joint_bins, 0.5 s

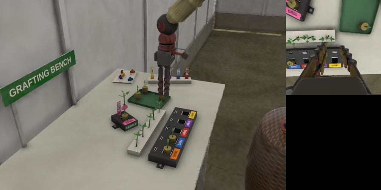R joints -4 14 27 95 1 43 -14, 584 41 133, 0 1 -100, 30 -95 -1, 37. Torso joints 247. Base. Camera -3 902 669, 56 -68 -48, -77 -63 -1

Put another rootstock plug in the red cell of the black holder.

153 160 118 90 128 144 103 72 128 128 128 128
